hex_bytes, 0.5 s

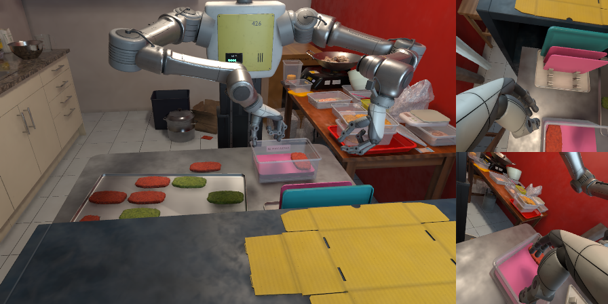R 124 490 971, 1 100 -1, 90 0 45, 77, tips 11 4 134, 26 98 136, 7 98 135, -11 43 71. L 351 453 870, -65 66 37, -36 -71 61, 11, tips 17 -38 133, 25 -65 135, 7 -65 135, -11 -43 71. Base. Camera 614, 0 48 87, 100 1 0

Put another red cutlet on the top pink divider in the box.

9B45607E87F9816391413800800800800800800800800800800800800A0F51465B96E93DBE7DCA8008008008008008008008008008008007F2800800800
